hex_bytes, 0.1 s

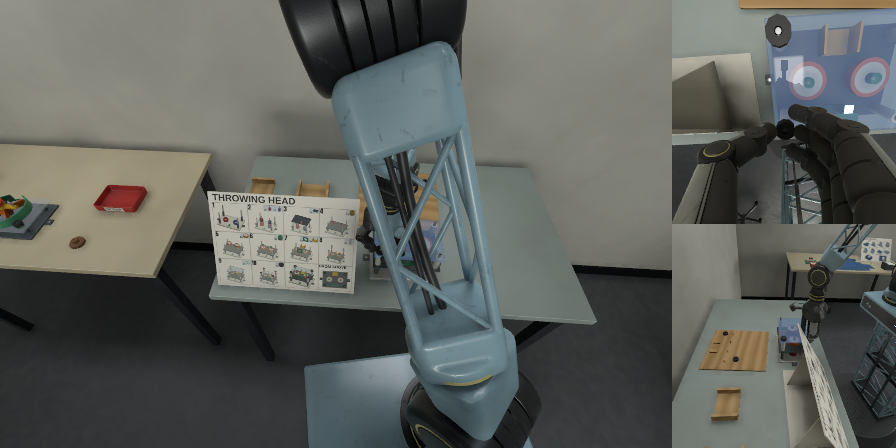R 125 741 499, 0 100 0, 98 0 -19, 21, tips 0 -22 175, 30 14 176, 0 23 179, -30 14 176. Base. Camera 1714, 0 79 62, 100 0 0

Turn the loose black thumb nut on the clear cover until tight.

800800800800800800F568007E480F80081480E80080C80980081480E800800800
